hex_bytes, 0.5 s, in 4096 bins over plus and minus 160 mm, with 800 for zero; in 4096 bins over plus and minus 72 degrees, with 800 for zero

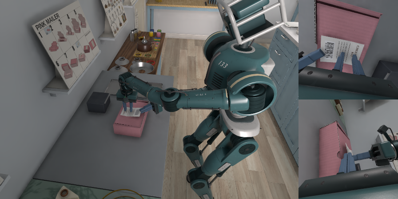R -39 782 884, -87 14 -47, -18 -98 3, 0. L -119 780 896, 0 100 0, -98 0 19, 24. Base. Camera 869, 0 62 78, 100 0 0

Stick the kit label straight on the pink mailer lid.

8018187FA8027FF803EC87FD7FE805800800800C82800800800
